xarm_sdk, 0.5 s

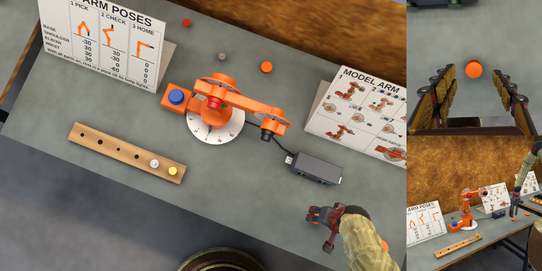R 507 -104 72, 0 0 -100, -2 -100 0, 59. Base. Camera 405 253 1417, 16 6 -99, 36 -93 0
arm.set_servo_cartesian([507.1, -103.8, 72.1, -179.7, 0.0, -1.0])
arm.set_gripper_position(381)
base.move(0.0, 0.0, 0.0)

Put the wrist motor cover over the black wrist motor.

arm.set_servo_cartesian([506.5, -104.3, 67.1, -180.0, -0.2, -0.9])
